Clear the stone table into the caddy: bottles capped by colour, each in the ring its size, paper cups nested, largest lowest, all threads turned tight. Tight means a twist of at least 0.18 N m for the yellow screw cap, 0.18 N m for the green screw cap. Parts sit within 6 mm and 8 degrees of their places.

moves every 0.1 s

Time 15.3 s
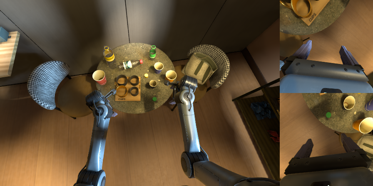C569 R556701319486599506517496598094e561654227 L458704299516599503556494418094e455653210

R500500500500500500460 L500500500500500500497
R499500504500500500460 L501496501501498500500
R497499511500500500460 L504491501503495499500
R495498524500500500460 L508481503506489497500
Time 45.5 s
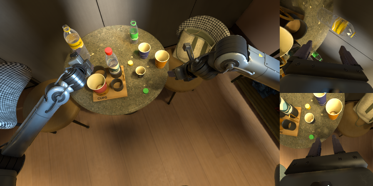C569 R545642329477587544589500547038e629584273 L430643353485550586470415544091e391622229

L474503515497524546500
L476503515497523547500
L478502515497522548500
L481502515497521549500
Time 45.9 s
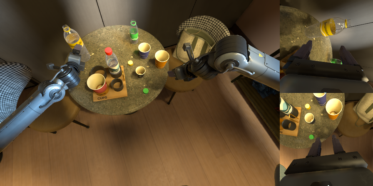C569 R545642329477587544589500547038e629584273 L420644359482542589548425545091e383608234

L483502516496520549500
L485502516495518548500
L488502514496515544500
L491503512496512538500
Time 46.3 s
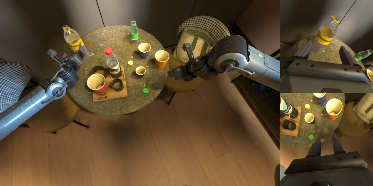C569 R545641330477587544589500547038e629584273 L414645365479534592591472531091e382599240

L495503510497509527500
L497501507499505515500
L498501503499502507500
hold
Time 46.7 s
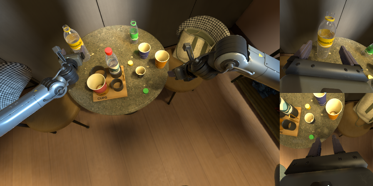C569 R545641329477587544589500547038e629584273 L412645369478531592597501523091e384597243

L500500500
hold
L500500501
L499502506
L498504511
L496506519501500499500
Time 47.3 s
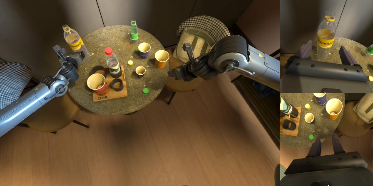C569 R545642329477587544589500546038e629584273 L411646371478531592597500523091e385597245

L494507525
L493508527
L493509527500499500500
L493509527
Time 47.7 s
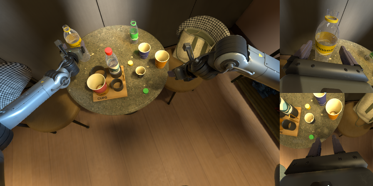C569 R545641329477587544589500546038e629584273 L408650383478531593597499523091e394600252

L494509526500500500497
L495507523500500500496
L496506518
L497504512
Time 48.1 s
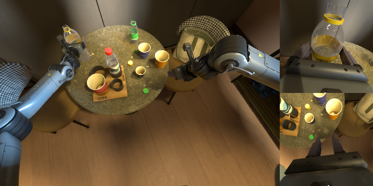C569 R545641329477587544589500546038e629584273 L406653393478531593597499523087e404602259

L498502507500500500497
L499501503
L499500501500500500497
L500500500
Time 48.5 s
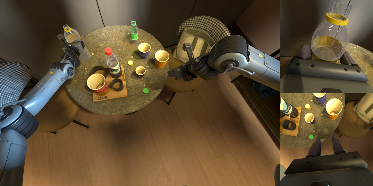C569 R545641329477587544589500547038e629584273 L406654395478531593597499523082e407603261

L500500500500500500497
hold
hold
R499502505499501500500 L500496500500500500497
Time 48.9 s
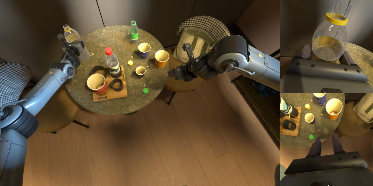C569 R545641329477587544589500547038e629584273 L405654395478531593597499523079e407603261

R498505512 L501492500
R496508523498502499500 L502486499
R496511533497503498500 L506481495500500500497
R494514543496503498500 L518473485500503500500
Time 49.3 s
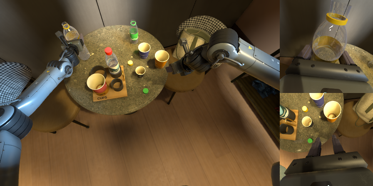C569 R544645339479589541590500544038e623585278 L407648394478531593597499523077e403600260

R493516550496504498500 L531468474500506500500e466481482
R492517552496505498500 L537469466500508500500
R492518551496504498500 L540473461500509500500
R494516545496504498500 L540481456500510500500
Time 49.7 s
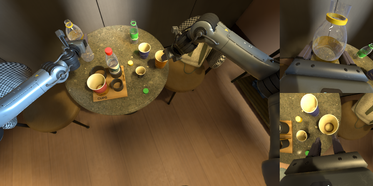C569 R541653362484592536592501538038e607587289 L422635380488530595599499513076e389593251

R496514536497504498500 L538491453500512500500
R497510525498503498500 L532501455500512500500
R498506516498502499500 L526507461500510500500
R499503508 L518508474500507500500
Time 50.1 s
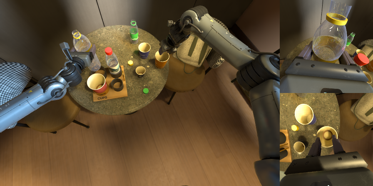C569 R539657373488594532594501534038e593586294 L436633361503530595600499497076e380592241

L511506486500505500500
L505502494
hold
R500500500
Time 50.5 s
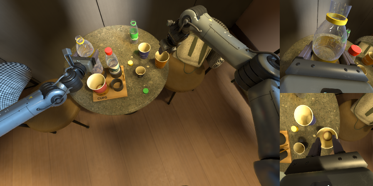C569 R539658374488594532594501534038e592586295 L439635357507530595600500492076e379592239

hold
R500501500 L501501500
R500505500499501499500 L500503500
R500510500 L500506500
R499517499499500499500 L500510500
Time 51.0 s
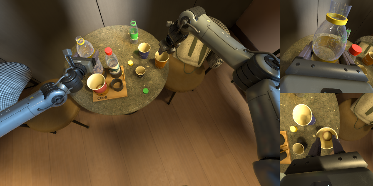C569 R539660374489594531594500533038e591587295 L439636357507530595600499492076e379593239

R500523499498500498500 L500515500
R500523499 L500516499
R499518500500500500516 L500516500
R500512500 L500516500
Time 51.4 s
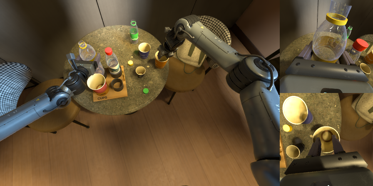C569 R539669374490595530594499533038e588590295 L439643357507530595600500492076e381596239

R500507500 L500516500
L500515500
R500501500 L500514500e503503502
L500509500
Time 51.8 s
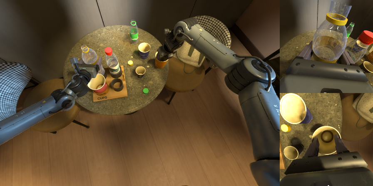C569 R539671374490595530594499533052e588591295 L439650357508531595600499492076e382598240

L500505500
hold
R500500500
hold
hold
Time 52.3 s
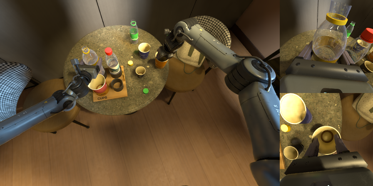C569 R539671374490595530594499533052e588591295 L439651357507530595600499492076e383599241

L500501500499500500515
hold
hold
L500501499
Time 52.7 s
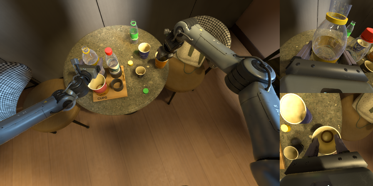C569 R539671374490595530594499533052e588591295 L439651357508531595600499492090e383599241

hold
hold
R500498500 L500499498
R500494500 L500498495
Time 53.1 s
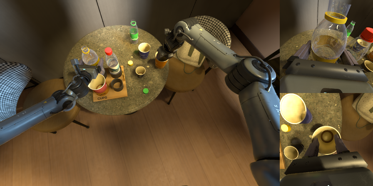C569 R539670374490595530594499533052e588591295 L439651356507531595600499492091e383599240

R499487499 L499496488
R496481496500499500500 L498494481
R486474488500496500500 L497492475
R473467477500491500500 L497491470
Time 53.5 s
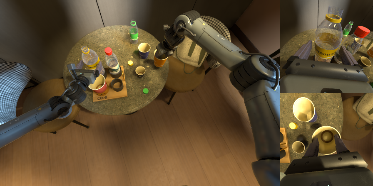C569 R535660370489595530593499537052e590588295 L438648347507531595600499492091e378597235

R462464469500489500500e501479504 L492492467501500500497
R456466465499489500500e495470506 L482496466501500500496
R454470463499490500500e489463507 L469501464
R452473462499490500500e483463507 L458503461
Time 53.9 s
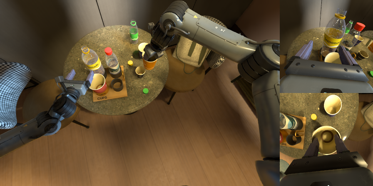C569 R515646355484595527585499552052e588576297 L428646331507530595600500492087e371593222

R450476463499490500500 L455503461500500500497
R448478464499490500500e470469504 L459502466
R446480467500489500500e467467502 L468500476500500500497
R445482471500488500500e462479501 L480500486
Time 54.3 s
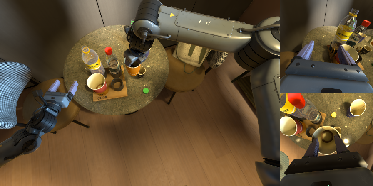C569 R492636339480595524576499565052e576562299 L412647318507531595600500493081e365586204

R443487472499488500500 L490501492500500500497
R440489476500487500500 L496500497
R437495481500486500500 L499501500500500500497
R436499486500484501500
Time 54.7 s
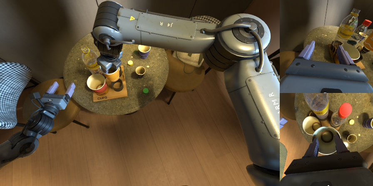C569 R465633330476595519561499580052e554559297 L410648316507530595600499492075e364585201

R440504490500483501500 L500500500500500500497
R449509493500484500500 L500500500
R463510495501486500500 L500500500500500500497
R480507497501491500500
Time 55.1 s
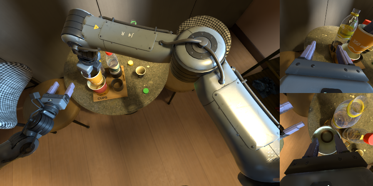C569 R445636327472595514541499591052e533561291 L410647316507530595600500493069e364585201

R492504499500496501500 L501500500500500500497
hold
L500500500500500500497
hold
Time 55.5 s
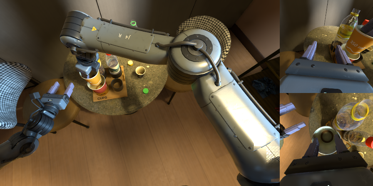C569 R444637326471595513539500592052e531562290 L410648316507530595600500493063e364585201

L500500500500500500497
hold
L500500500500500500497
hold
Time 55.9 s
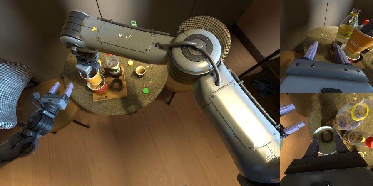C569 R444637327471595513539500592052e531562290 L410647316507530595600500493057e364585201

L500500500500500500497
hold
L500500500500500500497
hold
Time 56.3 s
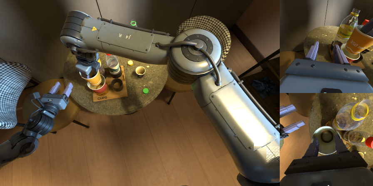C569 R444637327471595513539500592052e531562290 L410648316507530595600500493051e364585201

L500500500500500500497
hold
L500500500500500500497
hold
